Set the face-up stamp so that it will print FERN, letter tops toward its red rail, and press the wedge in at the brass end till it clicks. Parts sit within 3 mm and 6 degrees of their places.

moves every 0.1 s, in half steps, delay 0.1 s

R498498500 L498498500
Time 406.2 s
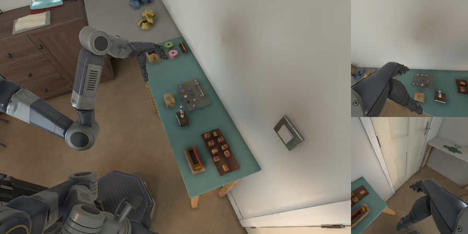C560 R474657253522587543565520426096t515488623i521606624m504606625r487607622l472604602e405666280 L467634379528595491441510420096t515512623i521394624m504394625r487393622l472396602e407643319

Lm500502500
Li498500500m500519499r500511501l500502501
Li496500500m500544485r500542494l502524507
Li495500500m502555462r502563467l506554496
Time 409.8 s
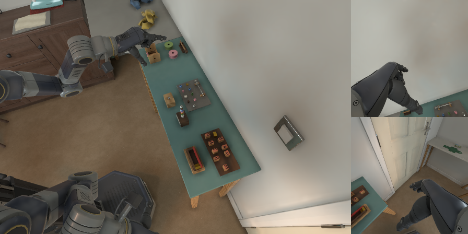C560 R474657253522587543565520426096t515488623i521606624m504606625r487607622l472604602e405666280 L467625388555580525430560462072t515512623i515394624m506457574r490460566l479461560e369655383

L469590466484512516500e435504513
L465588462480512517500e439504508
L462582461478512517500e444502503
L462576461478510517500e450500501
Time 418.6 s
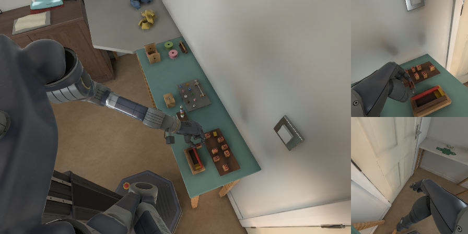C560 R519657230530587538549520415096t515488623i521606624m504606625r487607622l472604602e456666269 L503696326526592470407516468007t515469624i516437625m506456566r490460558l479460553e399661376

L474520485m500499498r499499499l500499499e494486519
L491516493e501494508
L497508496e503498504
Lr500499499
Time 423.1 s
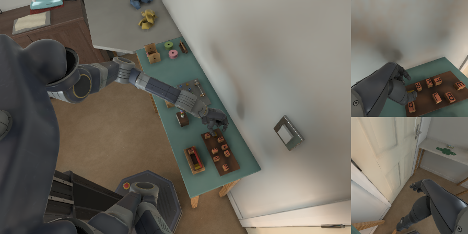C560 R519657230530587538549520415096t515488623i521606624m504606625r487607622l472604602e456666269 L529700343515592464408500461021t515478624i515428625m507457574r490460566l478461559e429647391

hold
hold
hold
L503506490
L508514483
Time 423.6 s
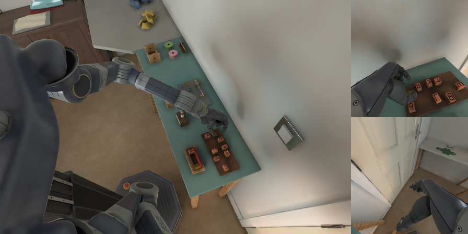C560 R519657230530587538549520415096t515488623i521606624m504606625r487607622l472604602e456666269 L529700343516592464408500461021t515478624i515428625m507457574r490460566l478461559e429648391

L511522478
L511528480
L506526487
L501520494500500500500
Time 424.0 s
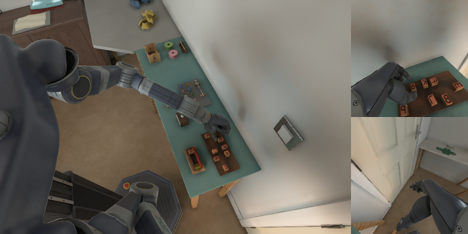C560 R519657230530587538549520415096t515488623i521606624m504606625r487607622l472604602e456666269 L532706338515592464408500461021t515478624i515428625m507457574r490460566l478461559e432650388

L498514498
L498510500
L498504500
hold
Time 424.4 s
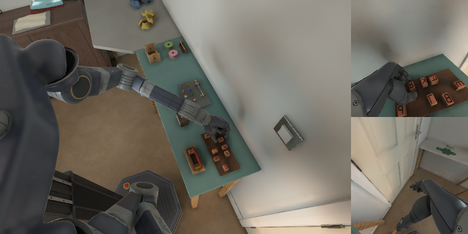C560 R519657230530587538549520415096t515488623i521606624m504606625r487607622l472604602e456666269 L532709338515592464408500461021t515478624i515428625m507457574r490460566l478461559e432652386

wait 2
Lt500495500i500505500
hold
Lt500495500i500506500
Lt500496500i500506500
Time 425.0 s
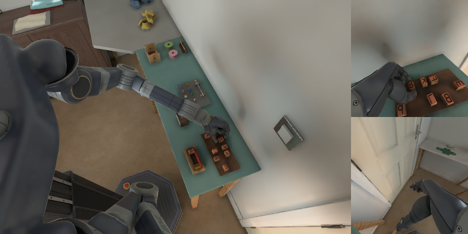C560 R519657230530587538549520415096t515488623i521606624m504606625r487607622l472604602e456666269 L532709338515592464408500461015t515474624i515432626m507457574r490460566l478461559e432652386

Lt500496500i500506500
Lt500496500i501506500
Lt500501500i500502500
Lt500494499i501507498m500500499r500500499
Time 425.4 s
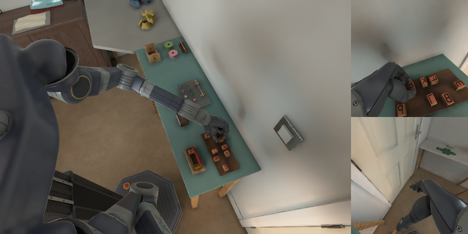C560 R519657230530587538549520415096t515488623i521606624m504606625r487607622l472604602e456666269 L532709338515592464408500461010t515471625i515437626m507456574r490460566l478461559e432652386

Lt501487496i502513495m500500497r500500497l501500497
Lt502482494i503516494
L498486498m500500497r500500497e505488507
L498464498t502482495i503516495m500500497r500500497l501500498
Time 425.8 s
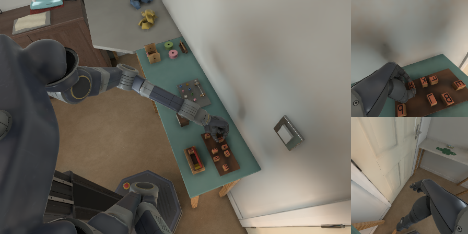C560 R519657230530587538549520415096t515488623i521606624m504606625r487607622l472604602e456666269 L532709338515592464408500461008t515470624i516439625m507456572r490460563l479461557e432652386

L489448493500514500500m500500497l501499498
L474442483498536502500m500500497r500500497l500500498
L460454475499554504500t502484495i502518494m500500497l500500498
L454478470501564504500m500500497r500499497l500500498
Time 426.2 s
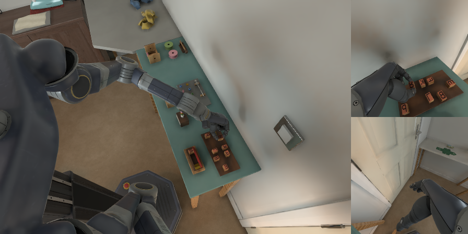C560 R519657230530587538549520415096t515488623i521606624m504606625r487607622l472604602e456666269 L529699337510592462404499473007t515469624i517438626m507456568r490460560l479460555e433644393

L451492468501566504500
L453498468501566506500m500500497l500499498
L453498466501566506500r499499498
L451498462501570504500
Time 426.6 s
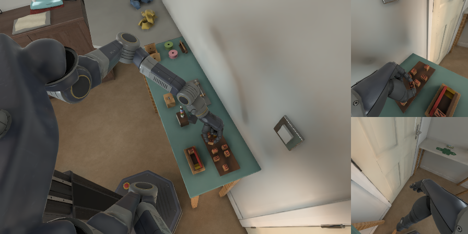C560 R519657230530587538549520415096t515488623i521606624m504606625r487607622l472604602e456666269 L518696330488592463402496521008t515470624i517438626m507456565r490459558l479460552e440626401

L451498462501574504500m500499499r500499499l500499499
L457498465501574504500
L468500472503574504500r500498499e552508469
L477500479504574501500e564498463
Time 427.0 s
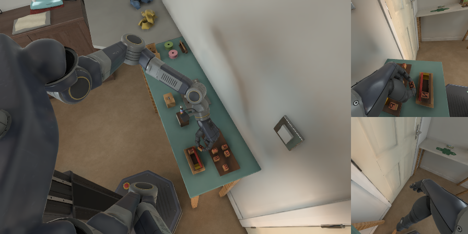C560 R519656230530587538549520415096t515488623i521606624m504606625r487607622l472604602e456666269 L508696323468592476427492568008t515470624i517438626m507455563r490458556l478459551e445628398

L483498482504574501500e565494457
L484500484504572501500e570492448
L484500486504572501500e567488445
L486498488504572499500e565486441
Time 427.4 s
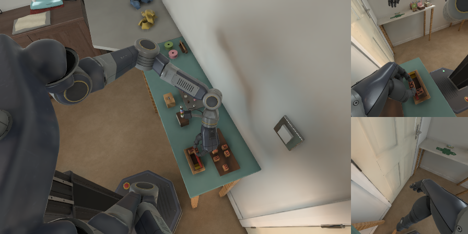C560 R519657230530587538549520415096t515488623i521606624m504606625r487607622l472604602e456666269 L503696320460591503481489598008t515470624i517438626m507455563r490457556l478459551e463626385

L488498489506572499500e560484437
L488500489506572499500t503483495i501517494e556484434
L489500491506574497500e550484435
L487500492504574497500e538488440
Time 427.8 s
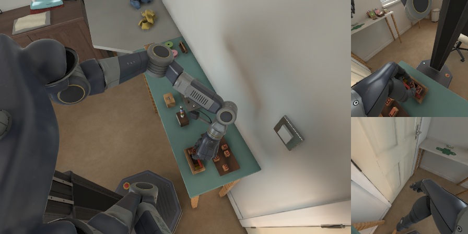C560 R519657230530587538549520415096t515488623i521606624m504606625r487607622l472604602e456666269 L501696318468591527535485592008t516470624i515438626m507455563r490457556l478459551e475622372

L487502494504572497500e533486443
L487502494503572496500e529484448
L487502494503570496500e522486455
L487506496504560497500e515492464
